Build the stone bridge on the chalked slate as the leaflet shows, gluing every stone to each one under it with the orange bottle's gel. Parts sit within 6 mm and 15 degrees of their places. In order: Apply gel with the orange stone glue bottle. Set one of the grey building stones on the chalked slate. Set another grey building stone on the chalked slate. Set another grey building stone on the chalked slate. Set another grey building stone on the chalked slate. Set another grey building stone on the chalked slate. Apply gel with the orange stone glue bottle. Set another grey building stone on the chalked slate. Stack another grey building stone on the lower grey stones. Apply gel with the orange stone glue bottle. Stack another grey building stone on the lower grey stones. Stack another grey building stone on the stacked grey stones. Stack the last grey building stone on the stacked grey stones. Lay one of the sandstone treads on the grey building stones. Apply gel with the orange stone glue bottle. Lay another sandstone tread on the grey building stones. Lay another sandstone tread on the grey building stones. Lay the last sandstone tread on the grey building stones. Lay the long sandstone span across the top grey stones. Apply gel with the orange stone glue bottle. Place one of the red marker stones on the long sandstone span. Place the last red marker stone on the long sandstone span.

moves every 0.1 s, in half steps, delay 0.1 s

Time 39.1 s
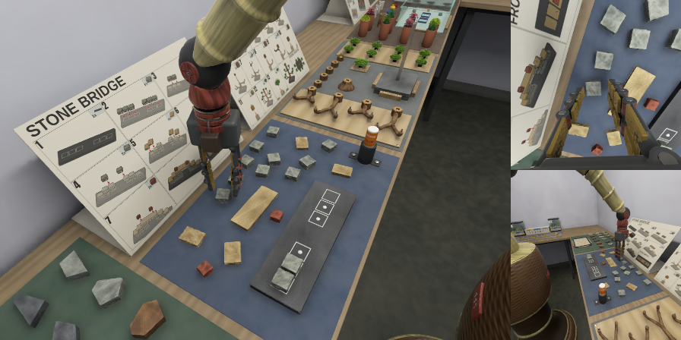C544 R477625369500600499599500488043e545484329

hold
hold
R502512500
R502526500
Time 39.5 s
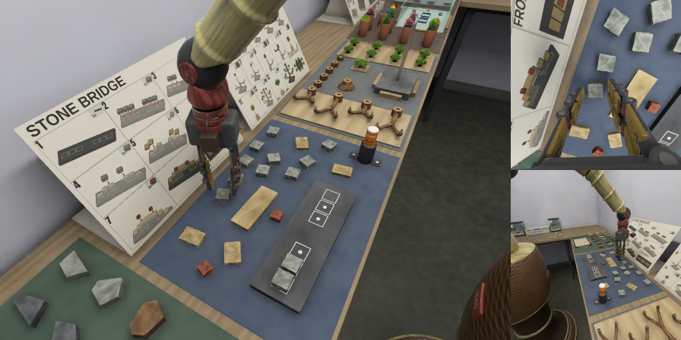C544 R477625369500600500599500489043e544484329

R504530501
R502520500
hold
hold
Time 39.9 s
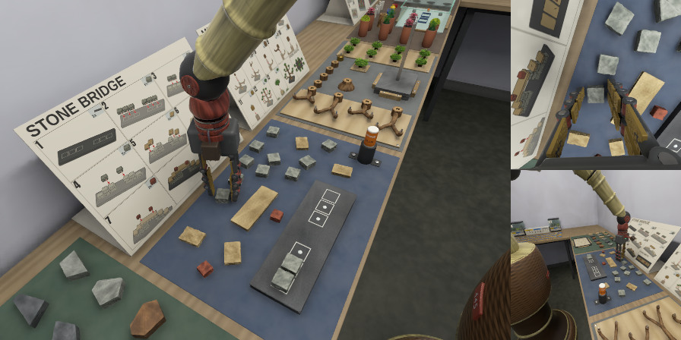C544 R477630370501600500599499489043e543488330

hold
hold
R502498500500500502480
hold
